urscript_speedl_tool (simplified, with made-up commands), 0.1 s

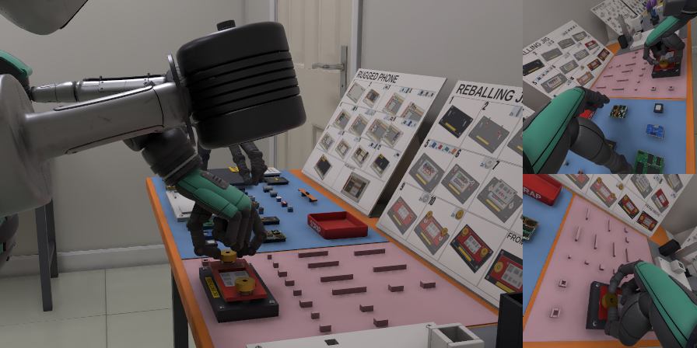R -47 303 826, 0 100 1, 99 0 -10, 8, tips 9 31 106, 21 64 109, 6 43 63, -10 41 57, -22 41 51. L -66 245 1072, 7 95 -29, -79 23 57, 96, tips 15 12 123, 21 -106 124, 4 -106 125, -13 -107 122, -28 -104 102. Base. Camera 335, 0 21 98, 100 0 0

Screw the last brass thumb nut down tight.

right: speedl(in_tool([0.002, 0.004, -0.004, 0.05, 0.01, -0.99]), a=5)
right: rq_move(242)
right: set_thumb([-0.044, -0.055, 0.021])
right: set_index([0.004, 0.071, 0.035])
right: set_middle([0.000, 0.000, 0.012])
right: set_ring([0.000, 0.000, 0.000])
right: set_little([-0.003, 0.000, 0.012])
left: speedl(in_tool([0.000, 0.000, 0.000, 0.00, 0.00, 0.00]), a=5)
left: rq_move(0)
left: set_thumb([0.000, 0.000, 0.000])
left: set_index([0.000, 0.000, 0.000])
left: set_middle([0.000, 0.000, 0.000])
left: set_ring([0.000, 0.000, 0.000])
left: set_little([0.000, 0.000, 0.000])
set_base([0.000, 0.000, 0.00])
